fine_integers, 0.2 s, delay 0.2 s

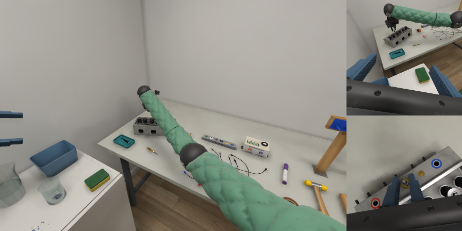R 1090 -95 96, 28 -33 -90, -61 -78 9, 20. L 687 417 329, 45 -81 -39, -88 -33 -33, 110. Camera 152 -12 636, 84 -18 -51, -21 -98 1
108979,-9525,9642,27120,-9033,5562,1988,68698,41673,32865,17674,-15349,14653,11000

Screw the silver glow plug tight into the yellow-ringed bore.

109016,-9490,9606,29345,-5370,6215,1688,68719,41661,32855,17678,-15359,14659,11000
